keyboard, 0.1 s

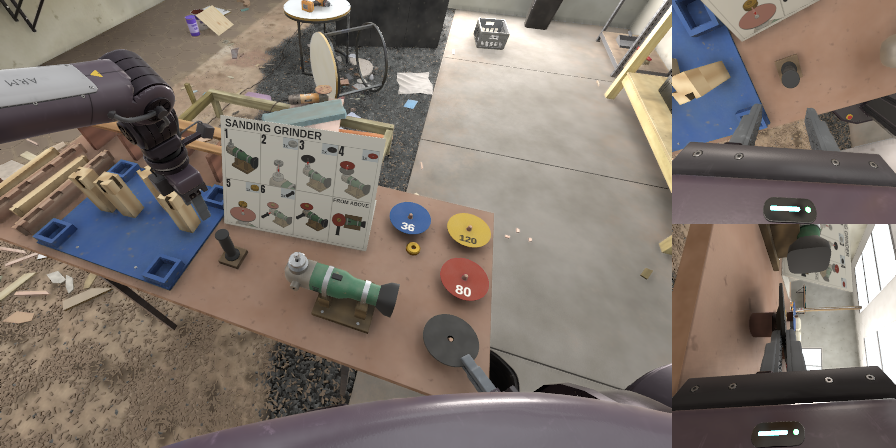R 271 668 142, -40 14 91, -6 -99 13, 5. L -302 495 420, 0 100 0, 74 0 -67, 52. Base. Camera 723, 0 80 60, 100 0 0

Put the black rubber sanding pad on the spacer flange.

R> r11 x5
